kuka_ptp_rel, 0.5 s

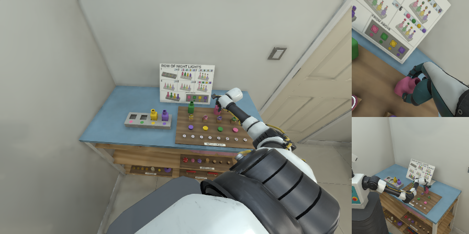R joints 2 55 78 36 -53 33, 424 -640 66, 0 0 -100, 81 -58 0, 41, tips 15 18 125, 24 73 126, 6 73 126, -10 40 66, -21 39 60. Torso joints 440. Base. Head -32 49. Camera 57 -47 680, 56 -34 -76, -52 -85 0

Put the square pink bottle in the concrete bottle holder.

PTP_REL {A1 -0.05, A2 0.03, A3 0.05, A4 0.00, A5 0.00, A6 0.05}
GRIP(22.5)
SET_thumb({thumb_x 1.8, thumb_y 23.4, thumb_z -7.3})
SET_index({index_x -1.2, index_y -15.5, index_z -3.7})
SET_middle({middle_x -0.7, middle_y -14.5, middle_z -4.6})
SET_ring({ring_x 0.1, ring_y 0.0, ring_z -4.6})
SET_little({little_x 0.8, little_y 0.0, little_z -3.8})
